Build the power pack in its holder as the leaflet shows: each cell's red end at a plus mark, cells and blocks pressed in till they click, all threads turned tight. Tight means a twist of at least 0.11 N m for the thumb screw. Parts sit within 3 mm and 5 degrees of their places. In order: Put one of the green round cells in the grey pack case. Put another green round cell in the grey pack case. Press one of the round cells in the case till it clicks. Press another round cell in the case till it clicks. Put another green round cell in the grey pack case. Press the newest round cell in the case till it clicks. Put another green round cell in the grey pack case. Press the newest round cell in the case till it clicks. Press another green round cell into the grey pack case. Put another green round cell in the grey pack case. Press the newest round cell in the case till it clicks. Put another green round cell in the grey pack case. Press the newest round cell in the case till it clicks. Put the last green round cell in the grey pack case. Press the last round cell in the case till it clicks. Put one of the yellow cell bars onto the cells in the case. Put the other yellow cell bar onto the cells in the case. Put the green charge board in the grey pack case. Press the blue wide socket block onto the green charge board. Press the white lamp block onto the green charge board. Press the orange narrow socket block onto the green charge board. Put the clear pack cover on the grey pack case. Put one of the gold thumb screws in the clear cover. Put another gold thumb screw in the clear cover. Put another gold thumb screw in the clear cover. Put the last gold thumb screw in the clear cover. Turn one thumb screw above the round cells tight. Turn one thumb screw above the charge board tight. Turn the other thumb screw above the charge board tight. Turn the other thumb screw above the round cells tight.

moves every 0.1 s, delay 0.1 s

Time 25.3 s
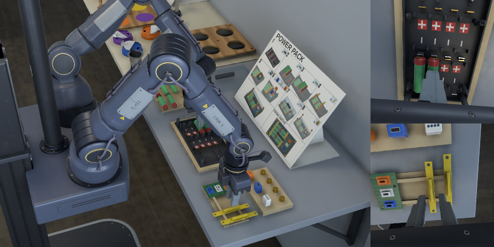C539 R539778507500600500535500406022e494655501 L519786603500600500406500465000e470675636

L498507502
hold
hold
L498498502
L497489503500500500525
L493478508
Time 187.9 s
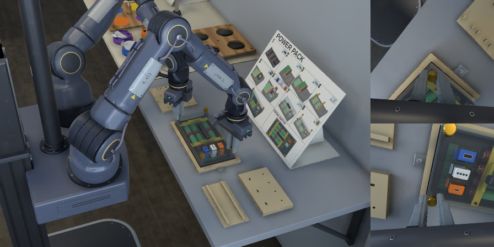C539 R544781566500600500439500579015e492665551 L500781609500600500553500585015e457680659

R499499499500499500510 L499500500500500500510
R499499499500499500509 L499500500500500500509
hold
hold
L499499499
hold
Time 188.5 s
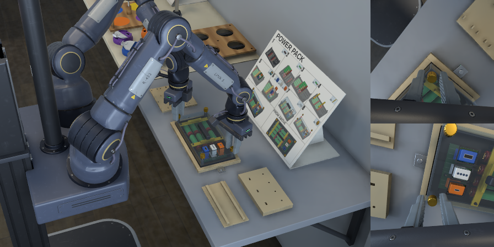C539 R544781566500600500438500579024e493665550 L500781609500600500553500585024e457680660

R499500499500496500500 L499499499500496500500
R499500500500476500500 L499499499500475500500e501498498
R499500500500453500500 L500500499500453500500
R500499499500440500500 L500500500500440500500
R500499499500438500500 L500499499500438500500
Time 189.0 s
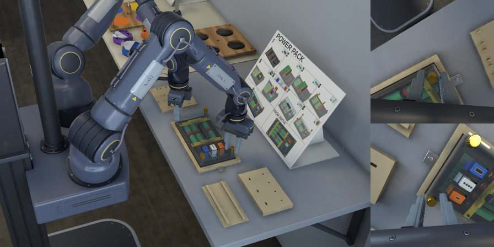C539 R544781566500600500411500545024e494664547 L500781609500600500512500599024e458679658

R499499500501437500500 L499498499500437500500
R499499500501437500500 L499499499500437500500
R499499499500438500500 L499499500500437500500
R499500499500439500500 L499500500500438500500e501490488
R499500500500438500500 L499499500500437500500
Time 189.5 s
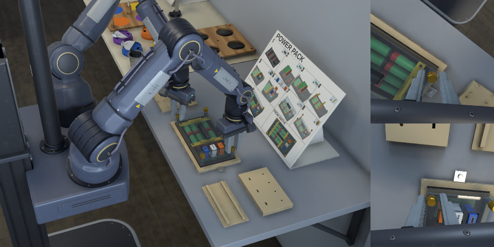C539 R544781566500600500421500439024e500664536 L500781609500600500416500554024e458671651

R499499500500438500500 L499499499500439500500
R499499500500437500500e514507478 L500499499500438500500
R499499499500438500500 L499500500500437500500
R500499499500439500500 L499500500500437500500
R499499500500439500500 L499499500500439500500
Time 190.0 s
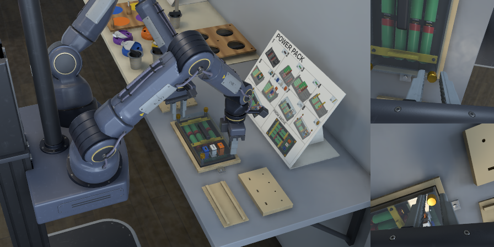C539 R544781566500600500521500402024e506666525 L500781609500600500415500447024e458665643

R499500500500438500500 L499499500500439500500
R499500500500438500500 L499499500500439500500
R499500499500439500500 L499499499500438501500e502494482
R499499500500439500500 L499499499500438501500
R499499500500439500500 L499500500500439500500
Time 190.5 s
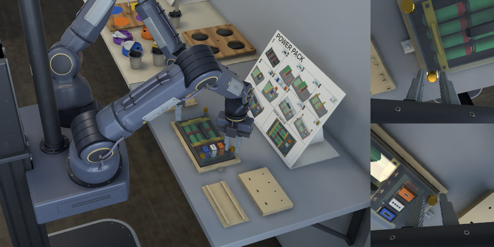C539 R544781566500600500597500476024e511671517 L500781608500600500510500401024e458660632

R499499500500438500500 L499500500500439499500
R499500500500438500500 L499499500500439500500
R499500500500437500500 L499499500500437500500
R500499500500438500500 L500499500500438500500
R499499500500437500500e509515486 L499500500500438500500
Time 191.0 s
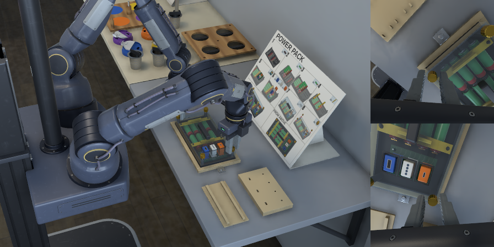C539 R544781566500600500555500583024e515677508 L500781609500600500597500476024e458656617

R499500500500438500500 L499500500500439500500
R499500500500438500500 L499499500500438500500
R499499500500438500500 L499499500500437500500e502500476
R499499500501439500500 L499499500500439500500
R499499500501438500500 L499500500500438500500
